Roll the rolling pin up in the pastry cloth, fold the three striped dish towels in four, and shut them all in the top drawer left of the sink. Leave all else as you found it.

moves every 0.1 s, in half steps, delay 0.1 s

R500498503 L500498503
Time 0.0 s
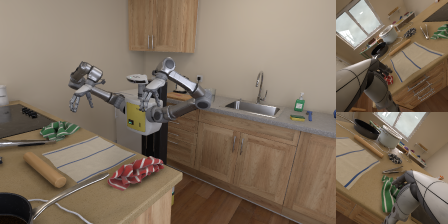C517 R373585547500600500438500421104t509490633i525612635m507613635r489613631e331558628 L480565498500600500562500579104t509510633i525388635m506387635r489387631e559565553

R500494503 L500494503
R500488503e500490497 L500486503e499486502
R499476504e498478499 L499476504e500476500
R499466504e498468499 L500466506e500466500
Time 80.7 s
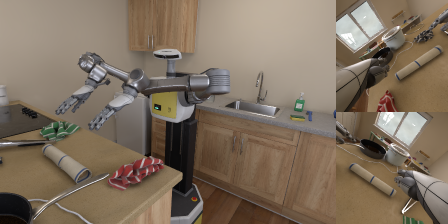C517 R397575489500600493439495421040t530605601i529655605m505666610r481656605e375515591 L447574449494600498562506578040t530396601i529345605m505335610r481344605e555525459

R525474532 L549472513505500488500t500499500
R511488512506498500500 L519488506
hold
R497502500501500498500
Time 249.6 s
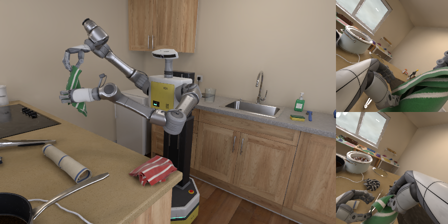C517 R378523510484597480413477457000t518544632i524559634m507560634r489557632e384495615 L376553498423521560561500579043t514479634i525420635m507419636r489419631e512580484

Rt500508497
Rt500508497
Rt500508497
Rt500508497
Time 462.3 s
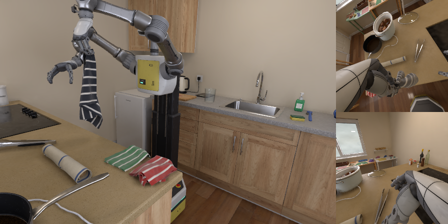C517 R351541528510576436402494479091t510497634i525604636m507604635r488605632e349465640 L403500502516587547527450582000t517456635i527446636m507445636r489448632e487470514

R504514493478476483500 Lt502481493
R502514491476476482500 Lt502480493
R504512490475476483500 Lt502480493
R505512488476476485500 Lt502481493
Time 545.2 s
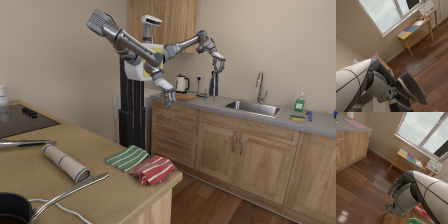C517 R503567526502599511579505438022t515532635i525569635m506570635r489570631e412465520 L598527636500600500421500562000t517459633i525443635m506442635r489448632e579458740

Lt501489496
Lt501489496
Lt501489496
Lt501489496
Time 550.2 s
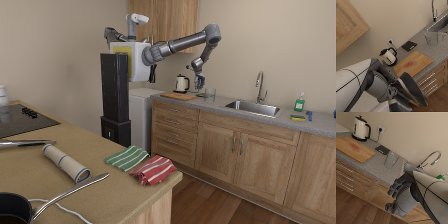C517 R568567682489599502564506576022t515532635i525569635m506570635r489570631e571465590 L462527781500600500436500423000t517458633i525443635m506443635r489448632e358458766

Lt501489496 B498498511
Lt501489496 B499499505
Lt501489496
Lt501489496
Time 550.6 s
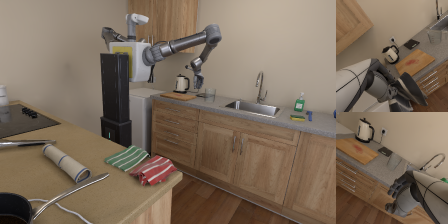C517 R567567685489599502562505578022t515532635i525569635m506570635r489570631e572465594 L457527781500600500438500421000t517458633i525443635m506443635r489448632e353458762

Lt501489496
Lt501489496
Lt501489496
Lt501489496
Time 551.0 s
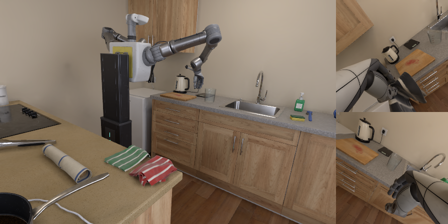C517 R567567685489599502562505578022t515532635i525569635m506570635r489570631e572465594 L458527781500600500438500422000t517458633i525443635m506443635r489448632e353458762

Lt501489496
Lt501489496
Lt501489496
Lt501489496
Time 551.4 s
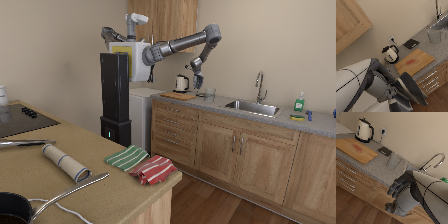C517 R567567685489599502562505578022t515532635i525569635m506570635r489570631e572465594 L458527781500600500438500422000t517458633i525443635m506443635r489448632e353458762

Lt501489496
Lt501489496
Lt501489496
Lt501489496
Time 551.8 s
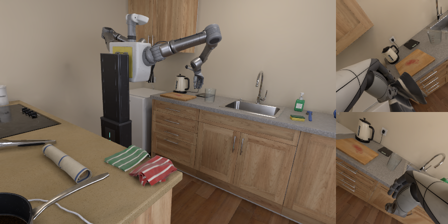C517 R567567685489599502562505578022t515532635i525569635m506570635r489570631e572465594 L458527781500600500438500422000t517458633i525443635m506443635r489448632e353458762

Lt501489496
Lt501489496
Lt501489496
Lt501489496
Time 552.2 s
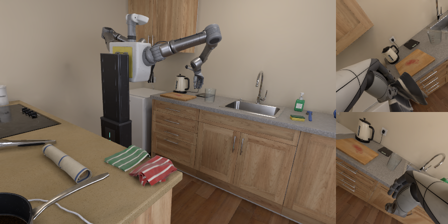C517 R567567685489599502562505578022t515532635i525569635m506570635r489570631e572465594 L458527781500600500438500422000t517458633i525443635m506443635r489448632e353458762

Lt501489496
Lt501489496
Lt501489496
Lt501489496
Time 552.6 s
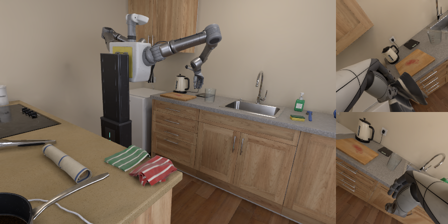C517 R567567685489599502562505578022t515532635i525569635m506570635r489570631e572465594 L458527781500600500438500422000t517458633i525443635m506443635r489448632e353458762

Lt501489496
Lt501489496
Lt501489496
Lt501489496
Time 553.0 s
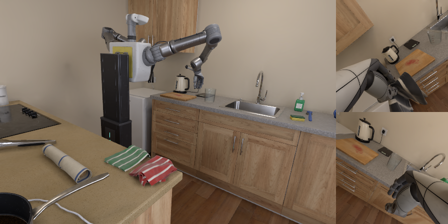C517 R567567685489599502562505578022t515532635i525569635m506570635r489570631e572465594 L458527781500600500438500422000t517458633i525443635m506443635r489448632e353458762

Lt501489496
Lt501489496
Lt501489496
Lt501489496
Lt501489496
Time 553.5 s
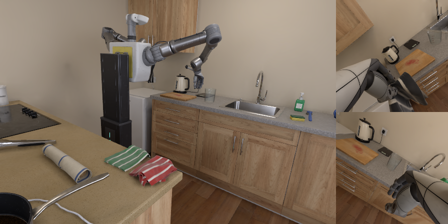C517 R567567685489599502562505578022t515532635i525569635m506570635r489570631e572465594 L458527781500600500438500422000t517458633i525443635m506443635r489448632e353458762

Lt501489496
Lt501489496
Lt501489496
Lt501489496
Lt501489496
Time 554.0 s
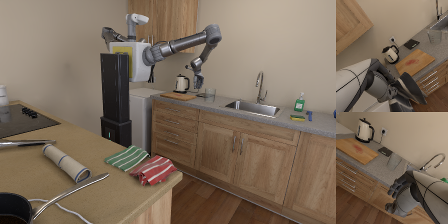C517 R567567685489599502562505578022t515532635i525569635m506570635r489570631e572465594 L458527781500600500438500422000t517458633i525443635m506443635r489448632e353458762

Lt501489496
Lt501489496
Lt501489496
Lt501489496
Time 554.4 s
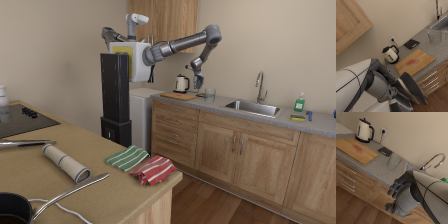C517 R567567685489599502562505578022t515532635i525569635m506570635r489570631e572465594 L458527781500600500438500422000t517458633i525443635m506443635r489448632e353458762

Lt501489496
Lt501489496
Lt501489496
Lt501489496
R486502504502500504500 Lt501489496
R466508515504500514500 Lt501489496
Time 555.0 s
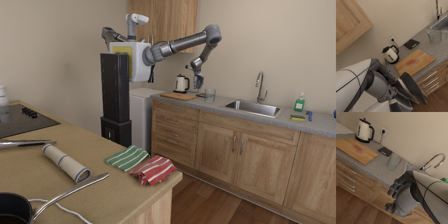C517 R567567685488599502562506578022t515532635i525569635m506570635r489570631e572465594 L458527781500600500438500422000t517458633i525443635m506443635r489448632e353458762

R438514531506498526500 Lt501489496
R408518548510498540500 Lt501489496
R378518561514502554500 Lt501489496
R357512574518506568500 Lt501489496
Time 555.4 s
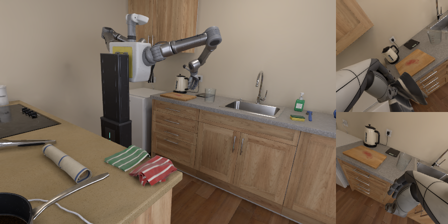C517 R550571694466594507559515579022t515532635i525569635m506570635r489570631e574468601 L458527781500600500438500422000t517458633i525443635m506443635r489448632e353458762

R340502587520512581500e518562589 Lt501489496
R336488598519520591500e515582595 Lt501489496
R341474608519532601500e510604599 Lt501489496
R361466618519544606500e504622593 Lt501489496
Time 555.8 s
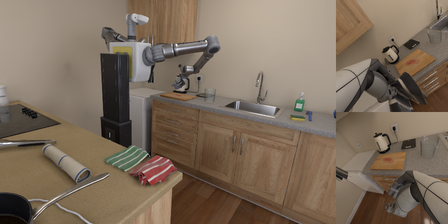C517 R515569715421557524551539577022t515532635i525569635m506570635r489570631e578480619 L458527781500600500438500422000t517458633i525443635m506443635r489448632e353458762

R390464621515556611500e490646592 Lt501489496
R429476621511568613500e476666580 Lt501489496
R473500614502580610500e462674565 Lt501489496
R509532597493588603500e444678552 Lt501489496
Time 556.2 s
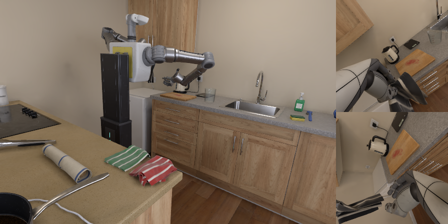C517 R495560743422486561537569562022t515532635i525569635m506570635r489570631e577508639 L457527781500600500438500422000t517458633i525443635m506443635r489448632e353458762

R529568573484594595500 Lt501489496
R536596544476594583500 Lt501489496
R529616515468590568500 Lt501489496
R519622487463582552500 Lt501489496
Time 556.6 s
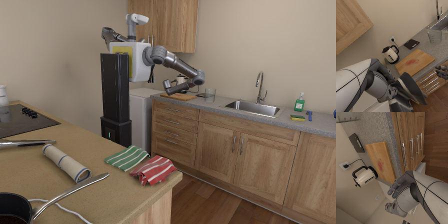C517 R505574759494467594515593534022t515532635i525569635m506570635r489570631e564542648 L457527781500600500438500422000t517458633i525443635m506443635r489448632e353458762

R505616467459572541500 Lt501489496
R492604454458562533500 Lt501489496
R482586447459550523500 Lt501489496
R478568449463538515500e446538520 Lt501489496
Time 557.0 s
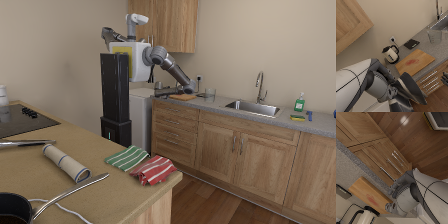C517 R507599752545499589496600503022t515532635i525569635m506570635r489570631e547562653 L457527781500600500438500422000t517458633i525443635m506443635r489448632e353458762

R477550456470528511500e459526517 Lt501489496
R482532466478520507500e468518512 Lt501489496
R488518477485512505500 Lt501489496
Lt501489496
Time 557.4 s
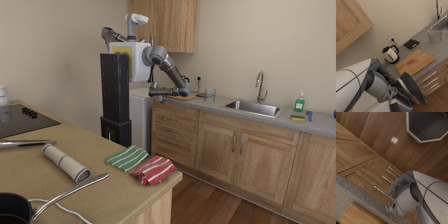C517 R503610744559519578488598485022t515532635i525569635m506570635r489570631e538569655 L457527781500600500438500422000t517458633i525443635m506443635r489448632e353458762

R500502494499502502500 Lt501489496
R500498497 Lt501489496
Lt501489496
Lt501489496
Lt501489496
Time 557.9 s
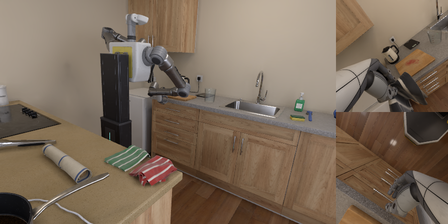C517 R503611743560521577487598483022t515532635i525569635m506570635r489570631e537569656 L457527781500600500438500422000t517458633i525443635m506443635r489448632e353458762

R501498498 Lt501489496
R503498497 Lt501489496
Lt501489496
Lt501489496
Lt501489496
Lt501489496
R501502498 L501500496t501489496
R501512498e499512502 L501510496t501489496e503512503
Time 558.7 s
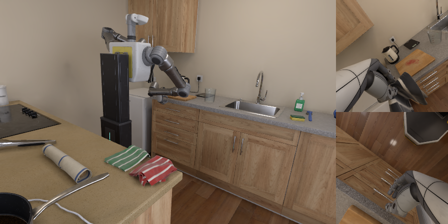C517 R503610743560521577487598483022t515532635i525569635m506570635r489570631e537569656 L457527781500600500438500422000t517458633i525443635m506443635r489448632e353458762

R500526497e500528503 L500524497t501489496e503528503
R500538497e500540503 L500538497t501489496e503542503
R501548498e499544502 L500548497t501489496e505546504
R500552497e497544500 L501552496t501489496e505546504
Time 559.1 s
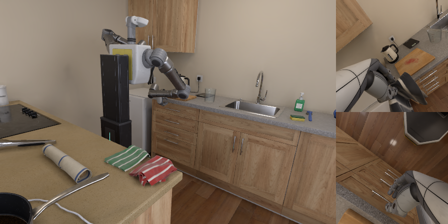C517 R503616743560521577487598483022t515532635i525569635m506570635r489570631e537574656 L457533781500600500438500422000t517458633i525443635m506443635r489448632e353463763

R500544497e499542502 L501544496t501489496e505544504
R501538496e500540500 L501538496t501489496e503542503
R501536496e500540500 L498536496t501489496e502540501
R500540497e499540502 L498538496t501489496e503542503
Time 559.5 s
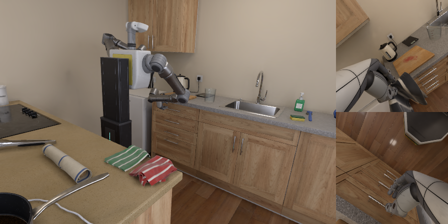C517 R503626743560521577487598483022t515532635i525569635m506570635r489570631e537584655 L457543781500600500438500422000t517458633i525443635m506443635r489448632e353473763

R500538497e500540503 L500538497t501489496e503540503
R500538497e500540503 L500538497t501489496e504540501
R501540498e500540503 L501538496t501489496e504542501
R501534498e500540503 L501534496t501489496e503540500
